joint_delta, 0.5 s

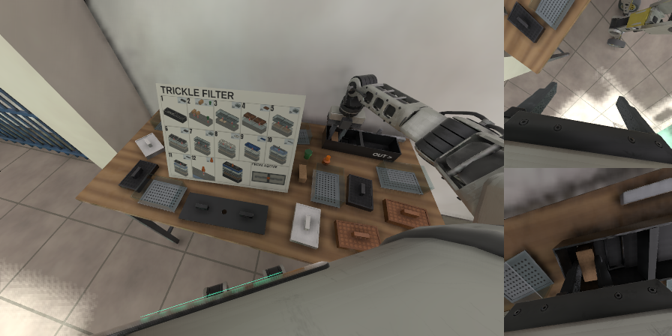R joints 52 48 -50 53 -116 83 28, 509 -469 34, 1 -1 -100, -51 -86 0, 25. L joints 54 107 -39 130 -72 96 -61, 260 390 283, 0 0 -100, -100 0 0, 110. Torso joints 428. Base. Head -15 54. Camera 111 -19 511, 57 -15 -81, -26 -97 0

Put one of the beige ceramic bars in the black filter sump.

R497493498487498489495510 L500499501500500501501500
